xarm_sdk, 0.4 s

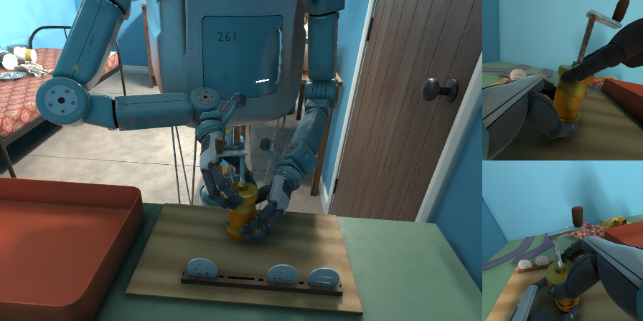R 396 -94 113, 61 50 -61, 65 -76 3, 55, tips 13 12 124, 23 81 126, 4 84 126. L 394 -92 29, 1 -85 -53, -97 11 -20, 54, tips 15 -15 124, 22 -82 126, 5 -86 126. Base. Camera 881 -296 490, -80 32 -51, 35 93 3
right.set_servo_cartesian([395.6, -93.6, 112.6, 177.3, -52.1, 42.8])
right.set_gripper_position(490)
right.move_thumb(12.5, 12.0, 124.1)
right.move_index(23.0, 80.8, 125.7)
right.move_middle(4.4, 83.8, 125.8)
left.set_servo_cartesian([393.7, -92.4, 28.8, -159.5, -55.3, -113.8])
left.set_gripper_position(482)
left.move_thumb(15.2, -14.8, 124.1)
left.move_index(22.3, -82.4, 125.5)
left.move_middle(5.0, -86.0, 126.0)
base.move(0.0, 0.0, 0.0)

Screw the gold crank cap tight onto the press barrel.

right.set_servo_cartesian([395.6, -94.9, 109.8, 177.3, -51.7, 41.7])
right.set_gripper_position(535)
right.move_thumb(11.7, 9.0, 124.0)
right.move_index(23.4, 83.9, 125.7)
right.move_middle(4.6, 86.6, 125.8)
left.set_servo_cartesian([394.6, -90.4, 27.5, -159.0, -55.4, -112.9])
left.set_gripper_position(523)
left.move_thumb(14.7, -11.9, 124.0)
left.move_index(22.5, -85.0, 125.6)
left.move_middle(5.0, -88.6, 125.7)
base.move(-0.1, 0.0, 0.0)
